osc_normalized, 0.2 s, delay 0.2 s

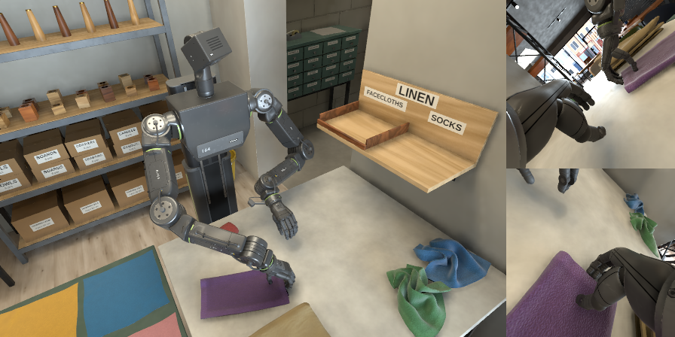R 569 -37 15, -5 -14 -99, 31 94 -14, 38, tips 12 15 104, 18 65 105, 3 65 105, -11 63 102, -23 64 92. L 445 74 56, 46 -3 -89, -88 5 -46, 40, tips 13 -13 104, 18 -66 105, 4 -65 106, -11 -66 102, -23 -67 92. Base. Camera 1081 -342 907, -73 36 -58, 49 87 -8

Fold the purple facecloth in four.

[-0.004, -0.009, -0.004, 0.042, -0.012, 0.001, 0.52, -0.003, 0.024, -0.004, -0.003, -0.016, 0.000, 0.000, -0.021, -0.001, 0.000, -0.022, 0.000, 0.000, -0.017, 0.000, 0.000, 0.000, 0.000, 0.000, 0.000, 0.000, 0.02, 0.000, 0.000, 0.000, 0.000, 0.000, 0.000, 0.000, 0.000, 0.000, 0.000, 0.000, 0.000, 0.000, 0.000, 0.000, 0.000, 0.000, 0.000]
